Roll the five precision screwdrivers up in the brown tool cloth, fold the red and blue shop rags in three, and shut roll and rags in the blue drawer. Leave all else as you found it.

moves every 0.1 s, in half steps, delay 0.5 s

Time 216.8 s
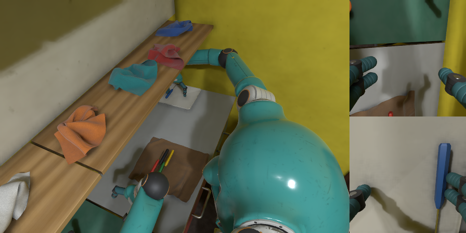C545 R486703501500600500409500542096t500443646i512556647m488556647e551630468 L444677321445582513426445538079t500549645i512453647m488452647e456640242

hold
hold
hold
R496498501t500512500i500492500m500492500
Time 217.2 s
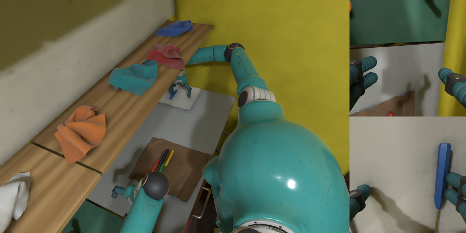C545 R493703498500600500409500541096t500443646i512556647m488556647e557624468 L444677321445583513426445538079t500549645i512453647m488452647e455640242

R494498501t500515495i500489500m500489500
R494496501t500512496i500489499m500489499
R494496501i500489493m500489493
R492496501t500504496i500488488m500488488
R492498501t500509491i500488486m500488486
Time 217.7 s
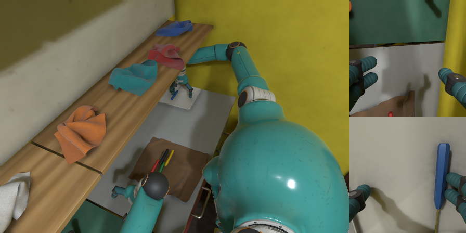C545 R494703498500600500409500542096t500443646i512556647m488556647e559623468 L443677321445582513426445538079t500549645i512453647m488452647e455640242

R494498501t500512488i500489490m500489490
R492500501i500490495m500490495
R491502503i500490499m500491499
R491502503t500502499i500495500m500495500
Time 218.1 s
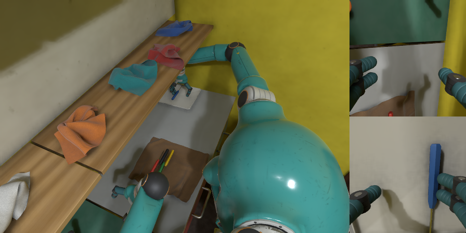C545 R493703498500600500409500542068t500458642i512543645m488543645e558623468 L443677321445582513426445538079t500549645i512453647m488452647e455640242

R492500501t500503500i500495500m500495500
R492502501t500506501i500496500m500495500
R492502501i500496500
R492502501t500504500
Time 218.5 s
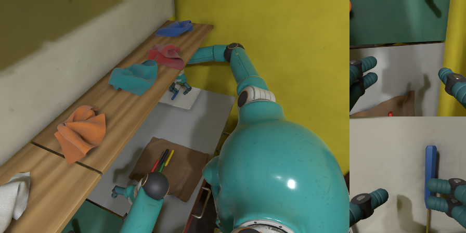C545 R491702498500600500409500542041t500470631i512528631m488528631e557625468 L444677321445582513426445538079t500549645i512453647m488452647e455640242

R492500501t500504500
R494502501t500500499
R494502501t500501499i500498499m500498499
R492502501i500499500m500499500
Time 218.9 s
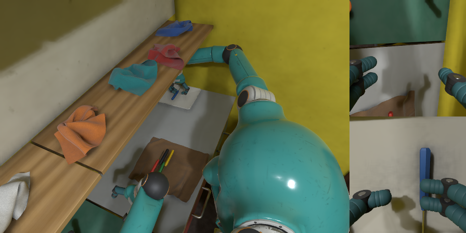C545 R489702499500600500409500542030t500474629i512521631m488521631e555626468 L444677321445582513426445538079t500549645i512453647m488452647e455640242

R490500500t500502500i500501500m500501500
R492500501i500501500m500501500
R493502503
R491502503
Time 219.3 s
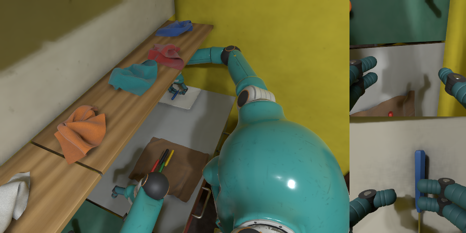C545 R487703499500600500409500542023t500478630i512518631m488518631e554627468 L444677321445582513426445538079t500549645i512453647m488452647e455640242

R492502501
R492500501
R492500501
R492502501
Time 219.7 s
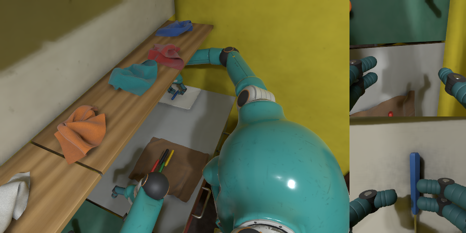C545 R486703499500600500409500541022t500480629i512518631m488518631e552629468 L443677321445582513426445538079t500549645i512453647m488452647e455640242

hold
R498500500
hold
hold
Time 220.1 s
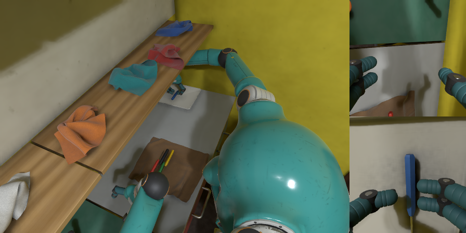C545 R484703499500600500409500541021t500480629i512518630m488518631e550630468 L443677321445582513426445538079t500549645i512453647m488452647e455640242

R500508500
R500514500
R500518500500502500500
R500516500
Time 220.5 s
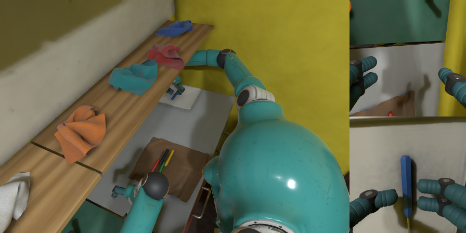C545 R483704499500600500409500542021t500480629i512518630m488518631e549631468 L444677321445582513426445538079t500549645i512453647m488452647e455640242

R500516500
R500514502500502500500
R500510502
R500504500
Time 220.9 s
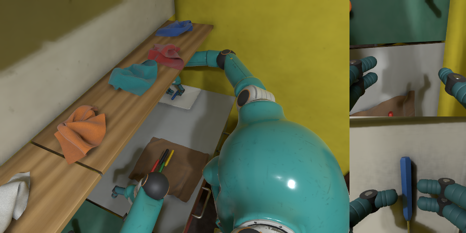C545 R483705499500600500409500542021t500480629i512518630m488518631e549632467 L444677321445582513426445538079t500549645i512453647m488452647e455640242

hold
hold
Rt500504500i500496500m500496500
Rt500505500i500495500m500495500
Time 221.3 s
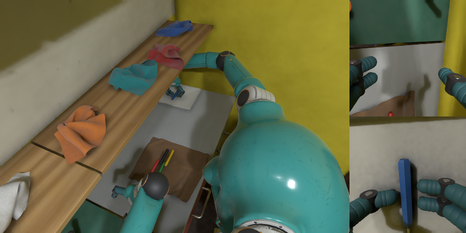C545 R483709499500600500410500543021t500480629i512518630m488518631e548633467 L444677321445582513426445538079t500549645i512453647m488452647e455640242

Ri500495500m500495500
Rt500503500i500495500m500495500
Rt500503500i500495500m500495500
Rt500499500i500499500m500500499
R500502500t500501499i500499499m500499499
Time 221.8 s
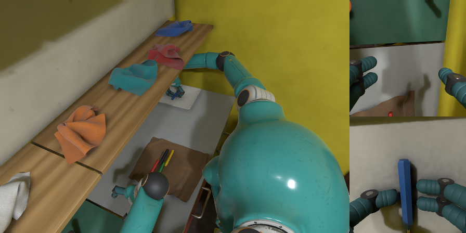C545 R483709499500600500410500543018t500482629i512517631m488517630e548634467 L444677321445582513426445538079t500549645i512453647m488452647e455640242

Rt500502498i500499498
Rt500504498i500497498m500497499
Rt500503499i500497499
hold
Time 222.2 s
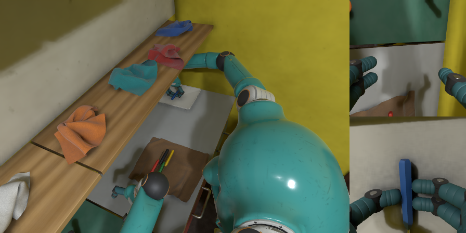C545 R483709499500600500410500543011t500485630i512512631m488512631e548634467 L444677321445582513426445538079t500549645i512453647m488452647e455640242

hold
hold
hold
R500494500
R500488500
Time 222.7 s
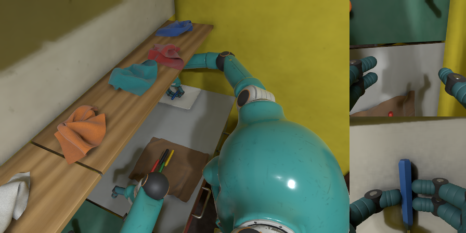C545 R483709499500600500410500543010t500485629i512512630m488512630e548634467 L444677321445582513426445538079t500549645i512453647m488452647e455640242

R500484500
R500484500
R500482500
R500482500
R500482502
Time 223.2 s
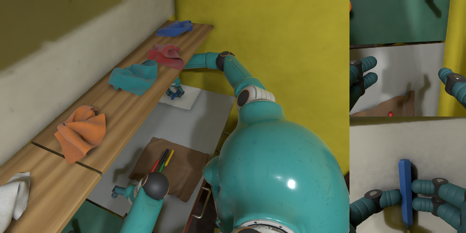C545 R483709499501600500410500543010t500485629i512512630m488512630e548634467 L444677321445583513426445538079t500549645i512453647m488452647e455640242

R500484500
R498490500
hold
hold
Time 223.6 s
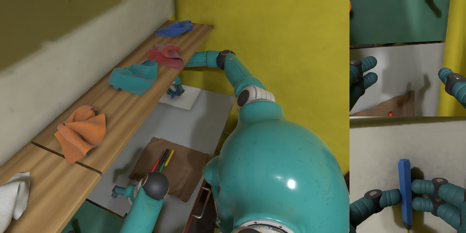C545 R483705499500600500410500543010t500485629i512512630m488512630e549632467 L444677321445582513426445538079t500549645i512453647m488452647e455640242

hold
R497500481
R492498460
R489496442500498500500
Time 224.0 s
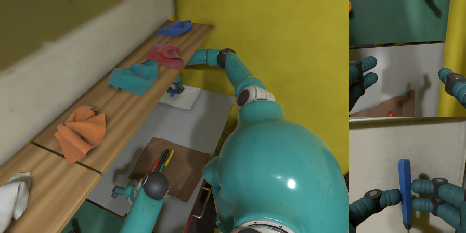C545 R483702499500600500410500543010t500485629i512512630m488512630e549630468 L444677321445582513426445538079t500549645i512453647m488452647e455640242

R487496429
R484498421
R482498420e498490500
R484498421498498500500
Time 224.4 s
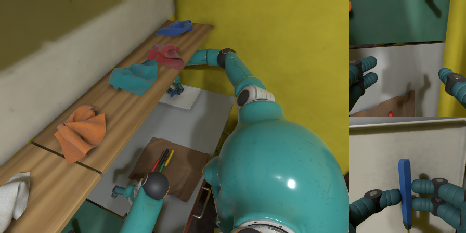C545 R482702497500600500410500543010t500485629i512512630m488512630e549630468 L444677321445582513426445538079t500549645i512453647m488452647e455640242

R488496421
R491498420
R489498419
R489500419
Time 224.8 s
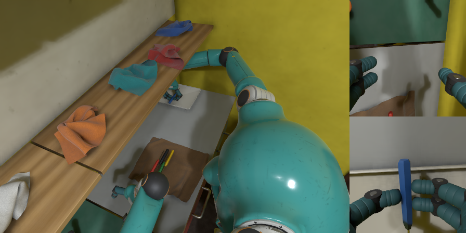C545 R479701481500600500409500542010t500485629i512512630m488512630e551629468 L444677321445582513426445538079t500549645i512453647m488452647e455640242

R489500419
R490498421
R490498421
R491498420
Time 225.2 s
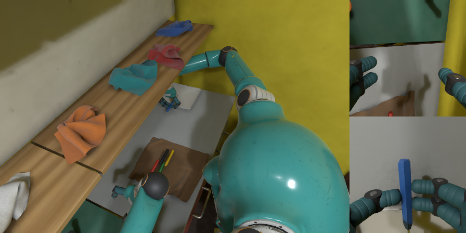C545 R476701464500600500409500542010t500485629i512512630m488512630e550628468 L444677321445582513426445538079t500549645i512453647m488452647e455640242

R491500420
R489500419
R489498419
R488498421
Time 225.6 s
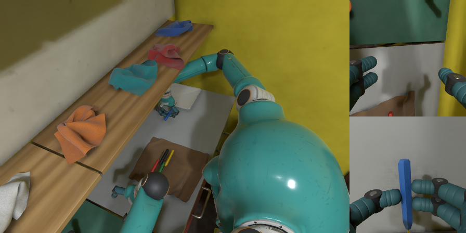C545 R474700447500600500409500542010t500485629i512512630m488512630e546631467 L444677321445582513426445538079t500549645i512453647m488452647e455640242

R490498421
R490498421
R490498421
R491500420e442520469
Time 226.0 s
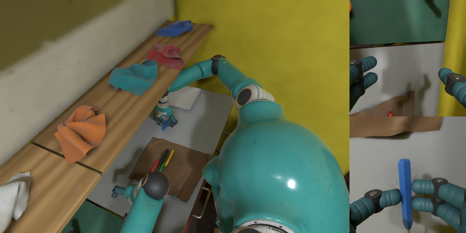C545 R472700430500600500409500542010t500485629i512512630m488512630e539636465 L444677321445582513426445538079t500549645i512453647m488452647e455640242

R489500419
R488498421
R490498421
R486500421
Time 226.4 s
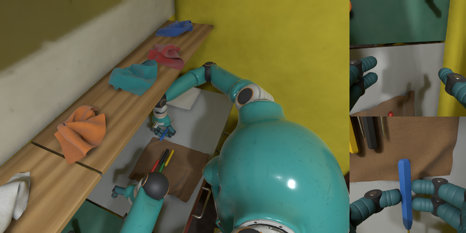C545 R469700413500600500409500542010t500485629i512512630m488512630e529642461 L444677321445582513426445538079t500549645i512453647m488452647e455640242

R486504421
R482504422
R481506426t500504498
R483506439
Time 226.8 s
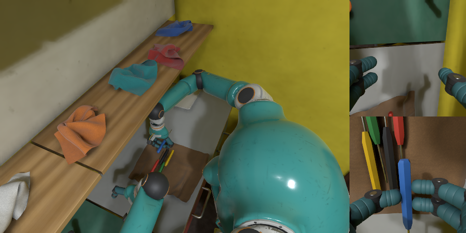C545 R467700396500600500409500542010t500485629i512512630m488512630e517647454 L443677321445582513426445538079t500549645i512453647m488452647e455640242

R488504458
R495502481
R499500494
hold
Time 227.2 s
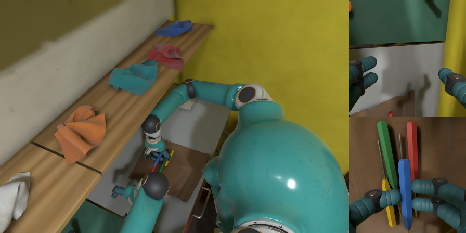C545 R464700379500600500409500541010t500485629i512512630m488512630e505652443 L443677321445582513426445538079t500549645i512453647m488452647e455640242

hold
R500506500
R500512500
R502516500
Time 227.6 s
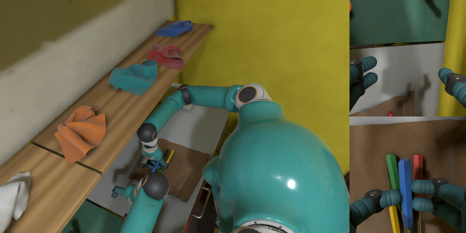C545 R462701371500600500409499542010t500485629i512512630m488512630e499654435 L444677321445582513426445538079t500549645i512453647m488452647e455640242

R502514500
R500514500
R500514500
hold
hold
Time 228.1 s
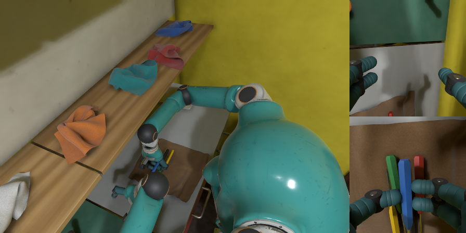C545 R462703371500600500409500541010t500485629i512512630m488512630e499654435 L444677321445582513426445538079t500549645i512453647m488452647e455640242

R500500500
hold
Rt500503499i500498500m500498500
Rt500501500i500499500m500499500
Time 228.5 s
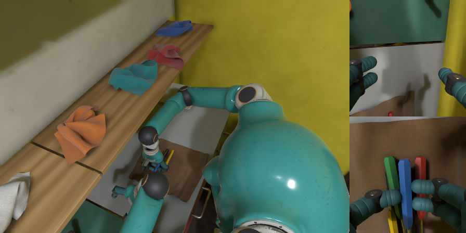C545 R462706371500600500409500541010t500485629i512512630m488512630e500656435 L444677321445582513426445538079t500549645i512453647m488452647e455640242

R500498500t500499500i500501500m500501500
Rt500498499i500502499m500502499
Rt500496499i500504499m500504499
Rt500496500i500506500m500506500
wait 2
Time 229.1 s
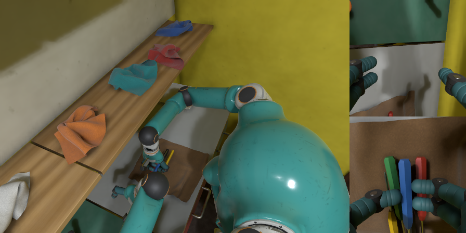C545 R462706371500600500409499541010t500485630i512512631m488512631e500656435 L443677321445582513426445538079t500549645i512453647m488452647e455640242

hold
hold
hold
hold
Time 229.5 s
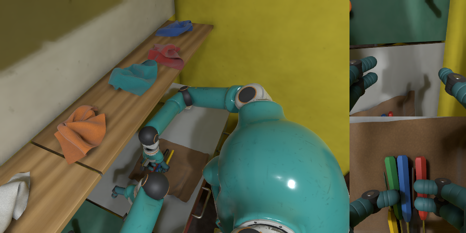C545 R462706371499600500409499541018t500481629i512516630m488516630e500656435 L444677321445582513426445538079t500549645i512453647m488452647e455640242

hold
R500498500
hold
hold
R500500500500500498500
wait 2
R500484500
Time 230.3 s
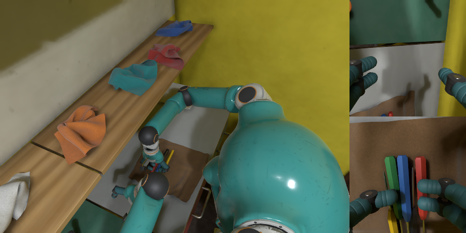C545 R462705371499600500409499541022t500480629i512519631m488519631e500656435 L444677321445582513426445538079t500549645i512453647m488452647e455640242

R500466500
R500460500e491474505
R500464500e489466506
R500478500e493474505
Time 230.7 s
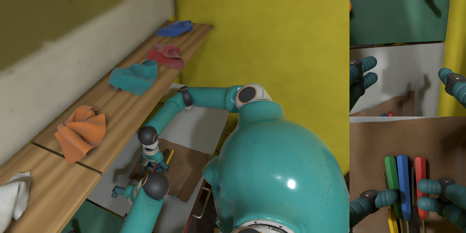C545 R462705371500600500409500541022t500480629i512519631m488519631e500656435 L443677321445582513426445538079t500549645i512453647m488452647e455640242

hold
hold
R500500500
B499500499
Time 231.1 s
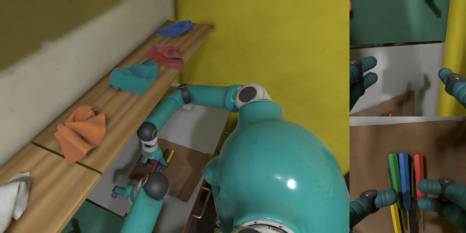C545 R462699371500600500409500541022t500480629i512519631m488519631e498653435 L444677321445582513426445538079t500549645i512453647m488452647e455640242

B491499489
B477498472
B463497455
B456497446
B457497448
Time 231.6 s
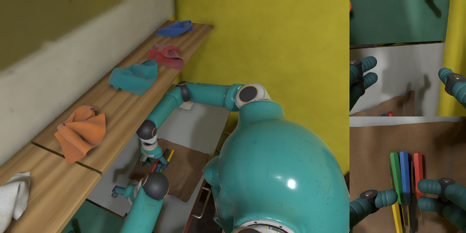C545 R462697371500600500409500541022t500480629i512519631m488519631e497649436 L444677321445582513426445538079t500549645i512453647m488452647e455640242

B466498458
B482499477
hold
hold
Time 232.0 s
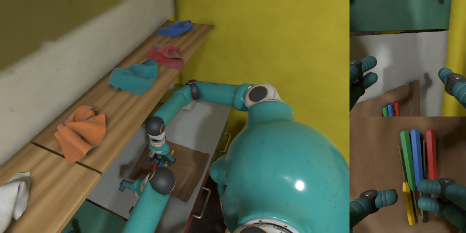C545 R473697377501600500412501548022t500480629i512519631m488519631e514649438 L451678328447583517429445544079t500549645i512453647m488452647e458640249

hold
hold
hold
hold
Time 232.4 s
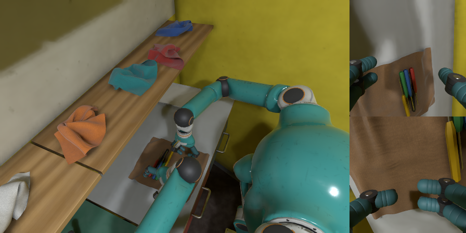C545 R496696383500600500419500559022t500480629i512519631m488519631e543649440 L468677338448582524435444552079t500549645i512453647m488452647e464640259

hold
Rt500499501m500501501
Rt500493508i500508507m500508507
Rt500477516i500525516m500525516
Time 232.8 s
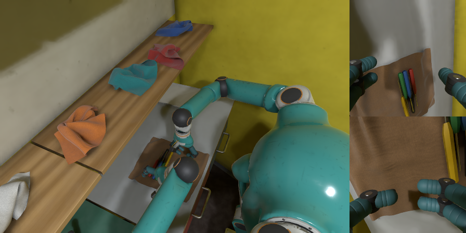C545 R494697384500600500419500558022t500480629i512519631m488519631e542649440 L467677338449583524435445552079t500549645i512453647m488452647e463640259

Rt500457516i500538516m500538516
Rt500457508i500541508m500541508
hold
Rt500485497i500515498m500516498
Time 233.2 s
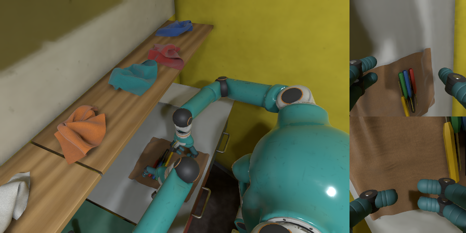C545 R494697384500600500419500558022t500480630i512519631m488519631e542649440 L467677338449583524435445552079t500549645i512453647m488452647e463640259

Ri500509498m500509498
Rm500505499
hold
R500500500500498500500t500506500i500494500m500495500 Lt500495500i500504500m500504500
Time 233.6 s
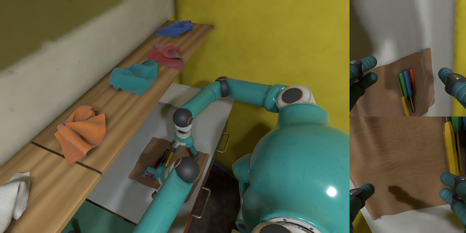C545 R495697383500600500419500558100t500440648i512556649m488557649e542649440 L467677338449582524435445552079t500549645i512453647m488452647e463640259

R500500502500490500500t500513500i500487500m500488500 L497502504500498498500t500488500i500511500m500511500
R497500504500482500500t500512500i500488500m500489500 L497504506499498496500i500511500m500511500
R495498507500472500500t500509500i500489500m500489500 L494508509499496494500t500489500i500512500m500511500
R494498509500466500500t500506500i500488500m500489500 L492508511499496494500t500499500i500501500m500501500
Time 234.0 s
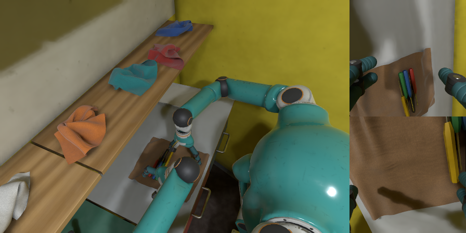C545 R495697383500600500419500558126t500425646i512573647m488573647e542649440 L467677338449582524435445552079t500549645i512453647m488452647e463640259

R494498509500464500500t500505500i500488500m500489500 L492510511499496492500t500494499i500504499m500505499
R495500507500462500500t500505500i500488500m500489500 L492510511499496492500t500496500i500505500m500505500
R495500507500462502500t500507500i500488500m500489500 L492510511499496492500t500495500i500505500m500505500
R495500507500464502500t500508500i500488500m500489500 L493510509499496492500i500502500m500502500
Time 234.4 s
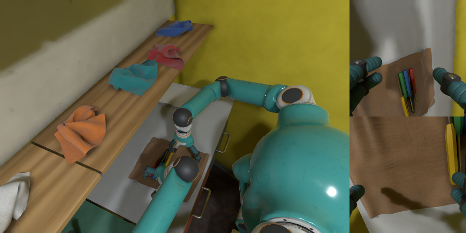C545 R494697384500600500415500553109t500436646i512562647m488563647e542649440 L467678339450583523434446552062t500539645i512461647m488461647e463640259

R494498509500464500500t500509500i500488500m500489500 L493510509499494492500t500491499i500507499m500507499
R494498509500462500500t500509500i500489500m500488500 L492510511499494492500t500497499i500503499m500503499
R494498509500462500500t500509500i500495500m500489500 L492510511499496492500t500502500i500500501m500501500
R495500507500464500500t500509500i500495500m500495500 L492510511497496493500t500504501i500498501
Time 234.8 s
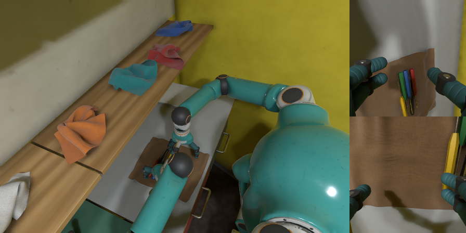C545 R493697386501600500404501528089t500444646i512548647m488550647e542647441 L465680341454586521429450550049t500533645i512467647m488467647e463641261

R495500507500464500500t500510500m500496500 L492510511497496493500m500498501
R494498509500462500500t500501499 L494510511499496492500
R494498509500462500500t500504499i500495499m500494499 L492508511499494492500
R495498507500464500500t500505500i500499500m500499500 L493508509499494492500
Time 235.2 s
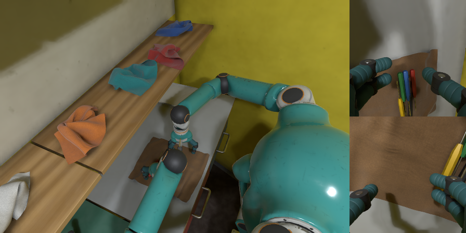C545 R492696387500600500400500501065t500454646i512534647m488537647e543646442 L463682343458589519424455547037t500526645i512473646m488472646e463643263

R495500507500464502500t500505500i500501500 L492508511499496492500
R494500509500462502500t500501500i500501500m500501500 L492510511499496492500
R494500509500462500500t500502500i500501500m500501500 L492510511499496494500
R494498509500464500500 L492510511499496494500
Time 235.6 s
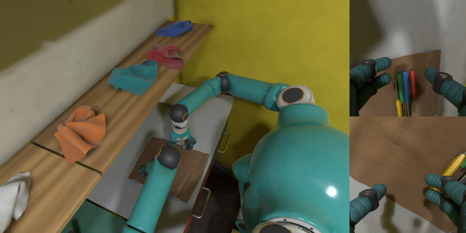C545 R491696389500600500404500474050t500464646i512530647m488530647e543644443 L462684345463592516420460545043t500530646i512471647m488471647e463644265

R491498507500464500500 L492510511499496492500
R487500508500462500500 L492510511499496492500
R485502508500462500500e492488499 L490508513497498493500
R483502507502464500500e492488497 L490508515497498493500
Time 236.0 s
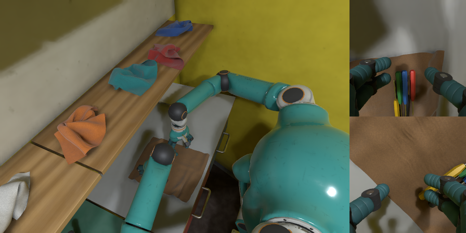C545 R490696391500600500415500448044t500467646i512529647m488529647e543643443 L460686348468594514416465543043t500530646i512471647m488470647e463645268

R480500509502464502500e492492497 L492508515497500493500
R481500507500462502500e495494495 L489508517497500493500
R483502507500462500500 L490512515497500493500
R482498509500462500500 L489508517499500494500
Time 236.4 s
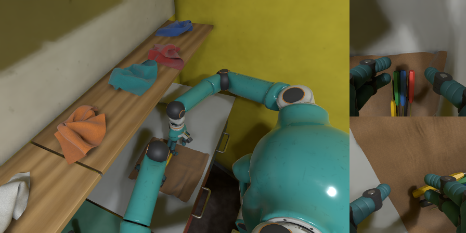C545 R488696393500600500432500427043t500469646i512529647m488529647e543642443 L459689350473596512413470540043t500530646i512471647m488470647e463646270

R482502509500464500500 L490510515497500493500
R483502507500464500500 L490508515497500493500
R481502507500462502500 L489508517497500495500
R480502509500462502500 L489508517497500495500
